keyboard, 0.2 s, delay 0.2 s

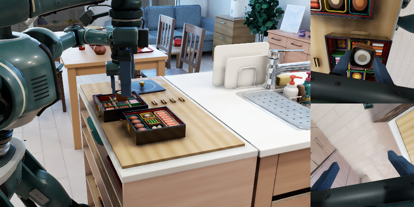R -58 230 717, 0 100 0, -1 0 100, 110. L -134 463 1311, 1 100 0, -98 1 -20, 48. Base. Camera 590, 0 37 93, 100 0 0

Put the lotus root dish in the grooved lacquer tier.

L> x15 B -10 21 3.1
